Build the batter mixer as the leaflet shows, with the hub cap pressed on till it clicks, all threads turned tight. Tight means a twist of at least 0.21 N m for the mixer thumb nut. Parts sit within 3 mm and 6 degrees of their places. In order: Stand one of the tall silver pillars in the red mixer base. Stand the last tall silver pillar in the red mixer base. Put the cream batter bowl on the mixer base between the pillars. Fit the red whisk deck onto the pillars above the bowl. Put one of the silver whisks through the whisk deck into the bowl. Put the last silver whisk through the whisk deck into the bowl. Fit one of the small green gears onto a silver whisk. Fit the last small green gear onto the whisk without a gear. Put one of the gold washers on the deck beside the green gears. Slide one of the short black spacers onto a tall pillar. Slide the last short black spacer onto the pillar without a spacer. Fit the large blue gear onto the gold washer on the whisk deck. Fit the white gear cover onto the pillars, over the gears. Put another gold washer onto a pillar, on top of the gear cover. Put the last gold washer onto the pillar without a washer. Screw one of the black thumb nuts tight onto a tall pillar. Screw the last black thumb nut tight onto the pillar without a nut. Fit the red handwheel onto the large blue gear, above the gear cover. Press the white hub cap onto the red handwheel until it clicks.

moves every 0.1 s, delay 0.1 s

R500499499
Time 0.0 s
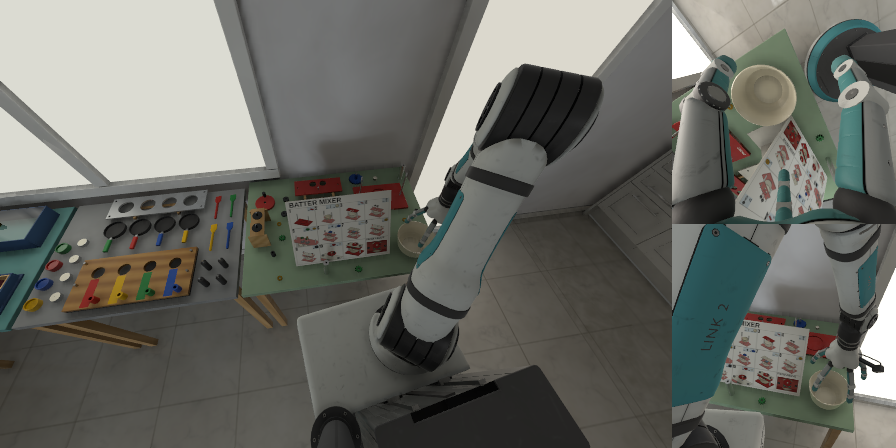C556 R588688371500600500404500472158t500410647i585472647m553573647r447573647l415472647e559544317

R499494499t500504500i496501500m498497500r502497500l504501500
R499486499t500507500i493502500m496494500r504494500l507502500
R492482497500501500500t500510500i491503500m494492500r506492500l509503500
R483484495500503500500t500510500i491503500m494492500r506492500l509503500
R470492493500506500500t500509500i490503500m494492500r506492500l510503500
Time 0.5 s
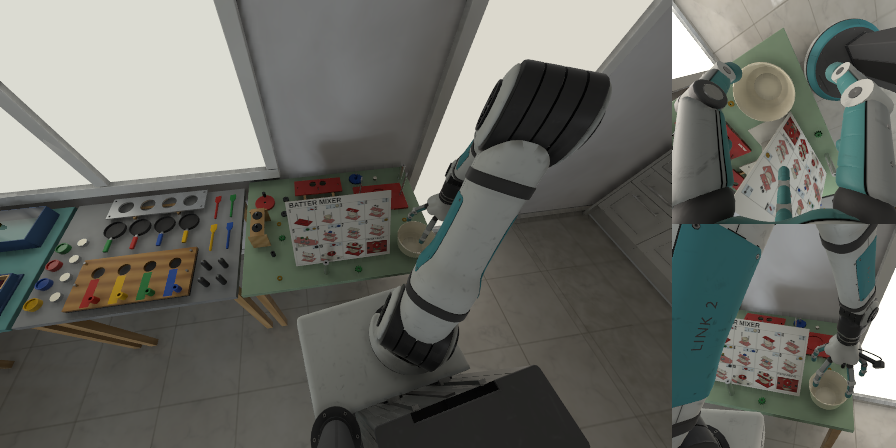C556 R585682370500600500403500474143t500421647i576475647m547564647r453564647l424475647e555541312

R459503492500508500500t500506500i490504500m494491500r506491500l510504500
R453511491500508500500t500505500i490504500m494491500r506491500l510504500
R451514490500509500500t500505500i490504500m494491500r506491500l510504500
R450515489500509501500t500506500i490503500m493491500r507491500l510503500
R450515489500509501500t500507500i489503500m493491500r507491500l511503500
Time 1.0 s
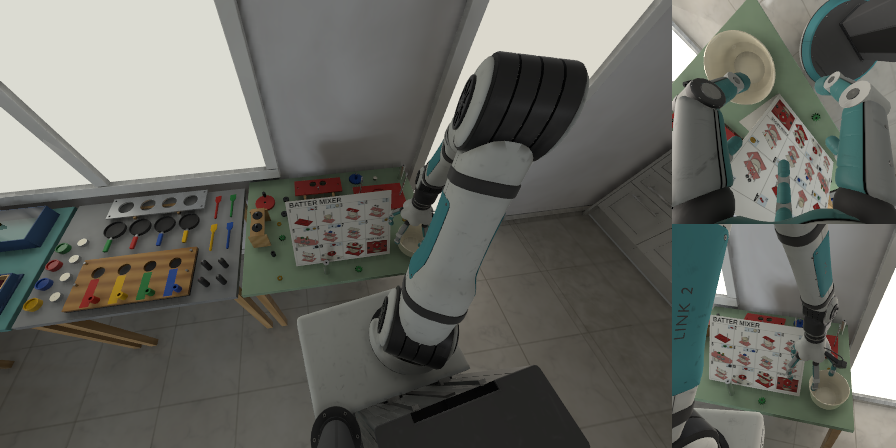C556 R561687366501600500401501490115t500430647i561481647m538551647r462551647l439481647e546539313

R450515489500509501500t500508500i489503500m493491500r507491500l511503500
R450515490501509501500t500509500i489503500m493491500r507491500l511503500
R450515490501509500500t500509500i489504500m493491500r507491500l511504500
R451515490500509500500t500509500i489504500m493491500r507491500l511504500
R451515490500509501500t500509500i489504500m493490500r507490500l511504500
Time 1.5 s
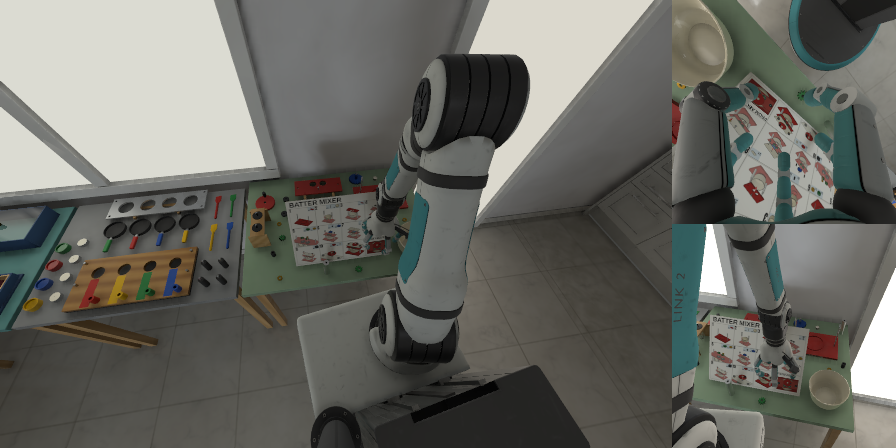C556 R534696361501600500400501506084t500444647i545486647m527538647r473538647l455486647e534541317

R451515490500510501500t500510500i489504500m493490500r507490500l511504500
R450515490500510501500t500510500i489504500m493490500r507490500l511504500
R450515490500509501500t500511499i488504499m493490499r507490499l512504499
R451515490500509501500t500511499i494502499m496495499r504495499l506502499
R451515490500509501500t500511500i495501500m497496500r503496500l505501500
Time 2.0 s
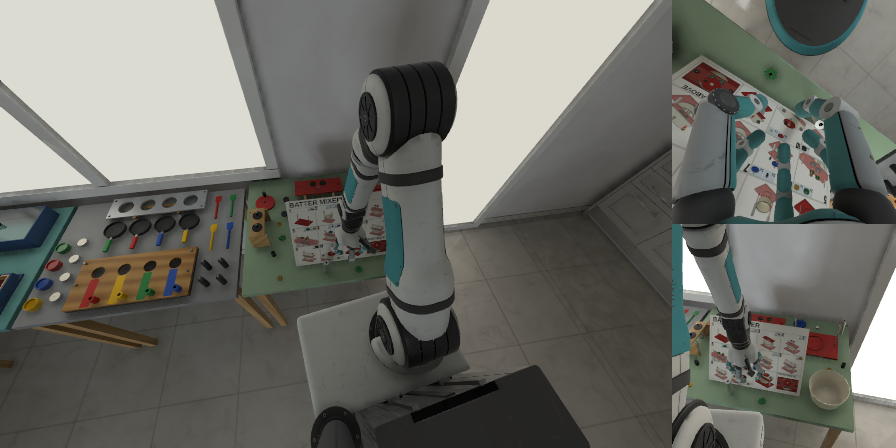C556 R507704356501600500403501523051t500460646i529491647m518525647r482525647l471491647e518546322

R456518491500509501500t500511500m499498500r501498500
R464521492500507501500t500502499i495501498m497495498r503495498l505501498
R477522495500505501500t500512495i481506491m489484491r512484491l519506491
R489522498t500502500i499500500m500500501r500501500l501500500
R497517499i504499502m503504502r497504502l496499502
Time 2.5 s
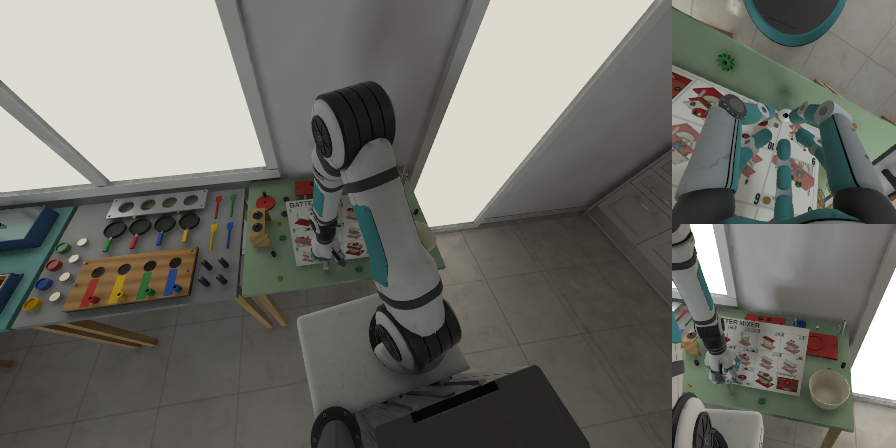C556 R491715353501600500406501534026t500473644i517494642m511514642r490515642l483494642e505555327

R500508499t500496502i507498503m504506503r495506503l493498503
R501501500501500501500t500501501i505499502m503504501r497504502l495499502
hold
Ri502499501
hold
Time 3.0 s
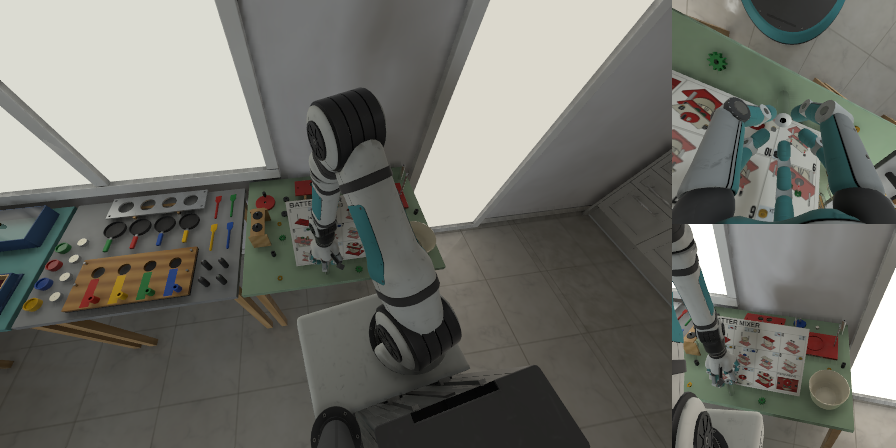C556 R490718353500600500406500534040t500472646i526491647m516522646r484523647l474492647e504557329

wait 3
R502498499
hold
R502499499
hold
hold
R501501499500503500500
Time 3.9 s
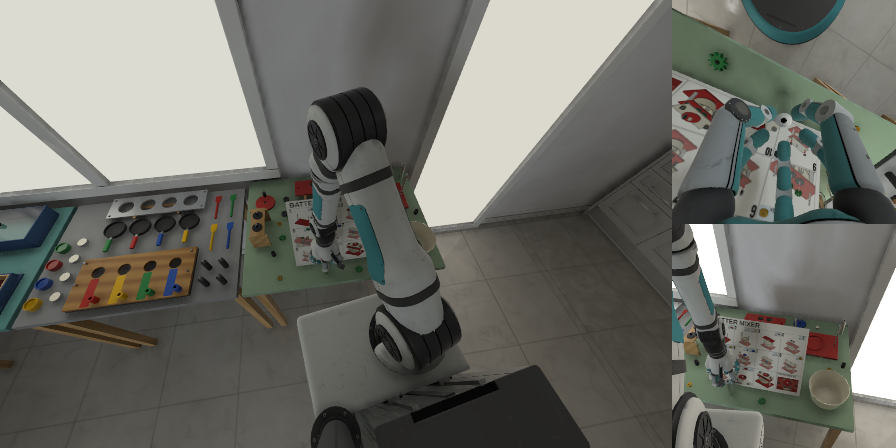C556 R490718353500600500406500534040t500472646i526491647m517522646r484523647l474492647e504557329

R501503500500506500500
R501507500500507500500
R502512500500507500500
R502515500
R501515499
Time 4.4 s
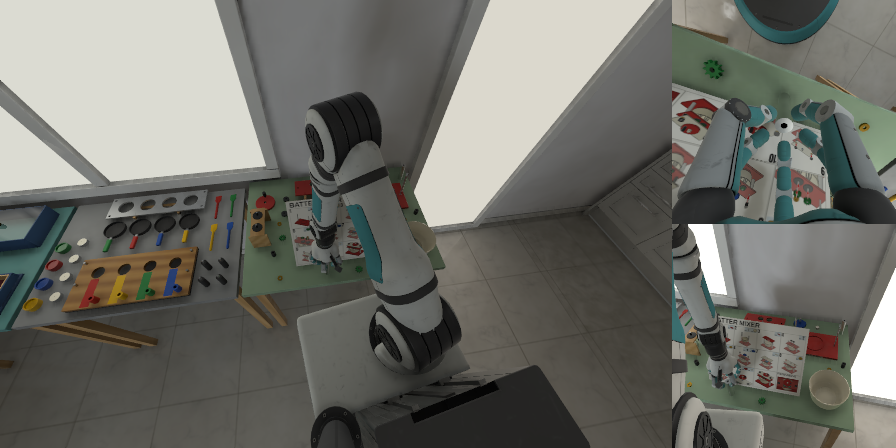C556 R491723353500600500410500544040t500472646i526491647m517522646r484523647l474492647e503561332

R501509499
R501503499
hold
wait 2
Rt500502500i498501500m499499500r501499500l502500500
Rt500505500i495502500m497497500r503496500l505501500
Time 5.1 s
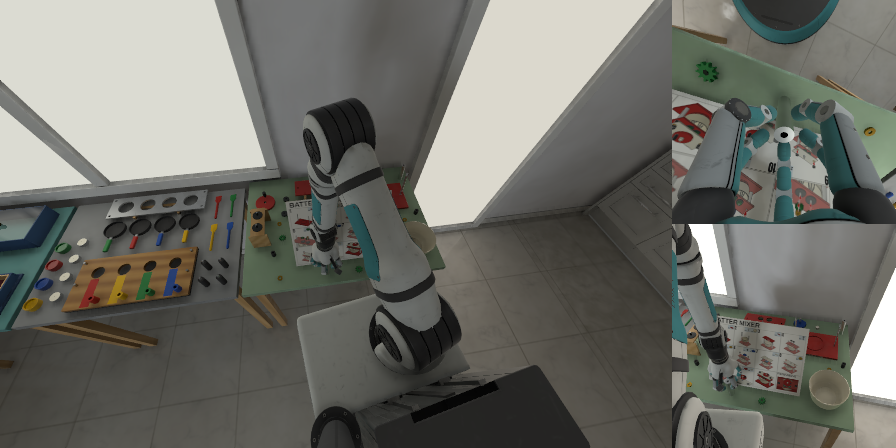C556 R491725353500600500410500543039t500473646i526491647m516522646r484523647l474492647e502563333

hold
Rt500505500i495502500m498497500r503496500l505502500
Rt500505500i495502500m498496500r503496500l505502500
Rt500505500i495502500m498496500r503496500l505502500
Rt500505500i495502500m497496500r503496500l505502500
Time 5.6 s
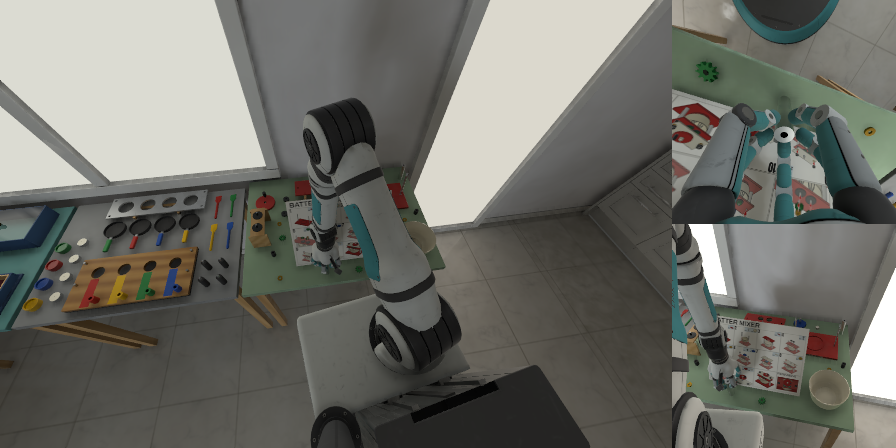C556 R491725353500600500410500543025t500481647i519494647m513518646r488517647l481494647e502563333

Rt500505500i494501500m497496500r503495500l506502500
R501500500t500503500i499500499m497496500r502497499l506502499
Rt500499500i499500499m497496500r500500499l501500499
Rt500505497i491503495m496495497r505493496l508502495
Rt500511494i483505491m492490492r509488492l514504491
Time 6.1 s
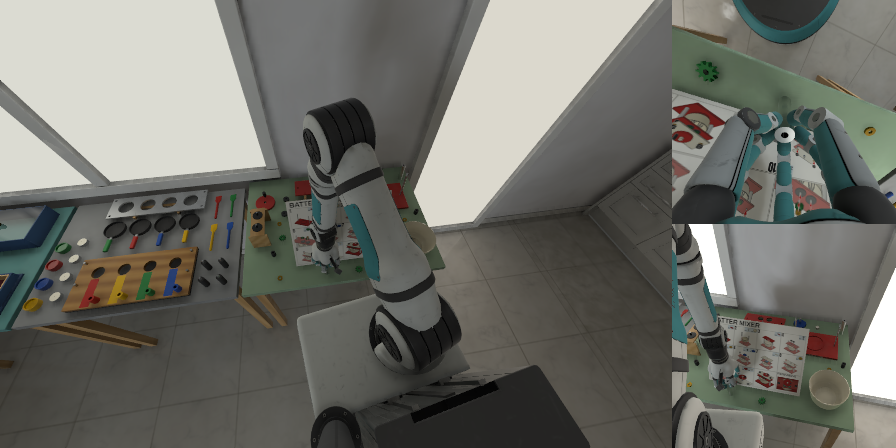C556 R490725353500600500410500543020t500483647i518494647m511514647r489515647l483495647e502563333

R501498499t500515492i479507488m489486488r512484489l520506488
R502489499
R502478500t500513493m490486490
R502463501t500512493r512485489
R502452502i482506489m490485490l519504489
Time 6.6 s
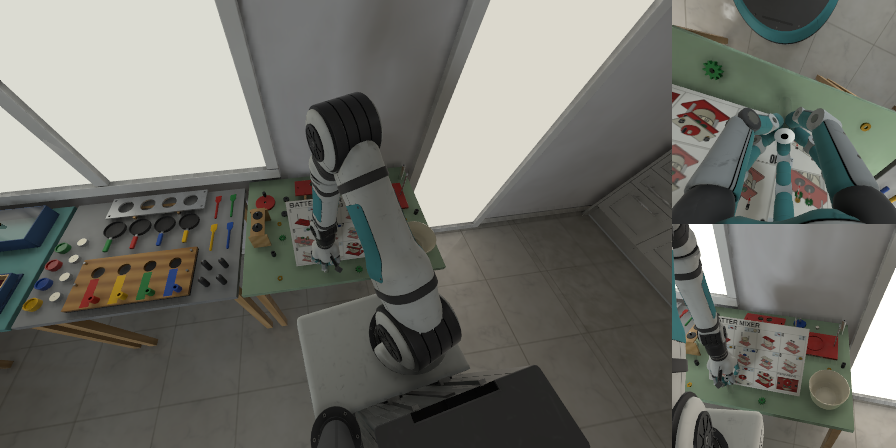C556 R491717353500600500410500544018t500485646i516495646m510514646r489514646l484496646e505556328

R503446504
R504445507
R505445511
R507447514499501500500
R509450518
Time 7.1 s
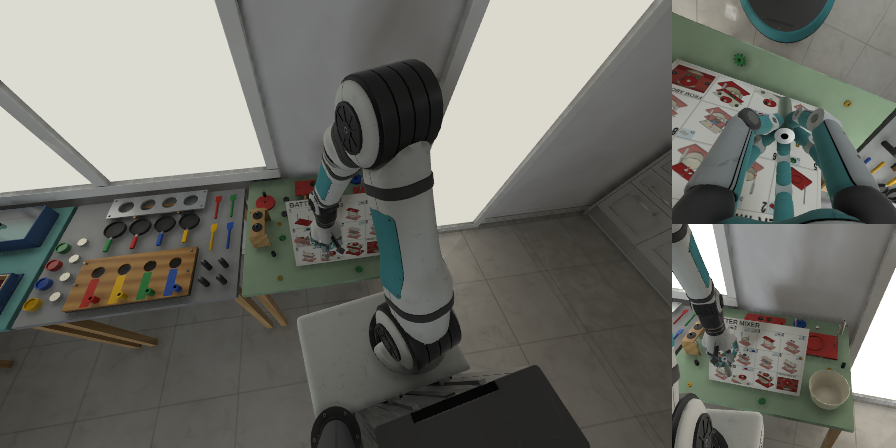C556 R493688358500600500410500544018t500485646i516495647m510514646r489514646l484496646e517539310

R510453522
R511456526500501500500
R513460529
R515464533500501500500i482507490r513485490
R516468536500501500500
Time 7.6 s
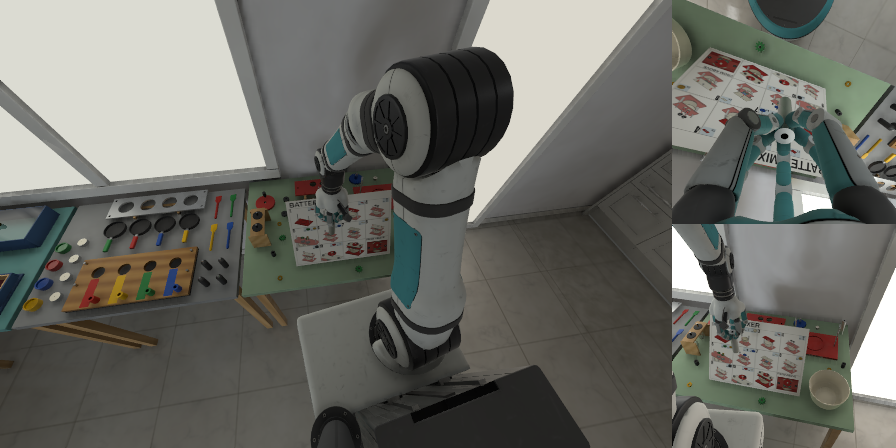C556 R498666373500600500411500545018t500485646i516495647m510514646r489514646l484496646e525534302

R518473540500501500500
R519478543500502500500
R520482545
R521486547501501499500i482508489m490485489r513485489l518504490
R522489549501501499500
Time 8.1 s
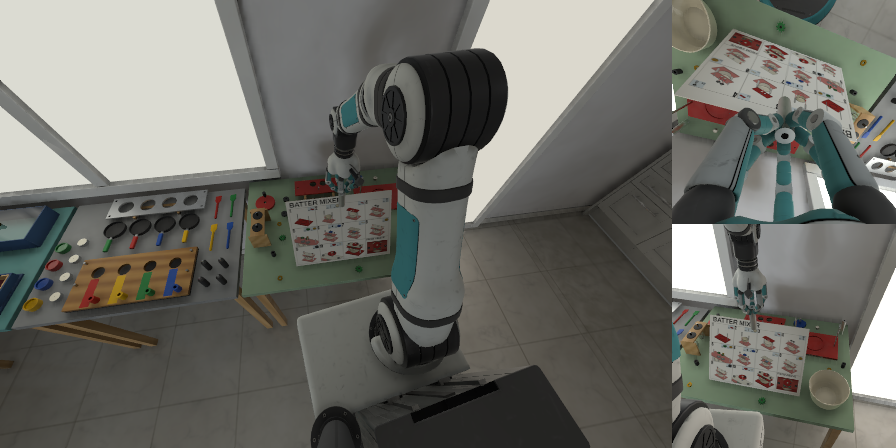C556 R508655396500600499412500547018t500485646i516495647m510514646r490514647l485496646e527538312

R522492550501502500500
R522494550
R521495550501502500500
R521497550
R522500550500502500500
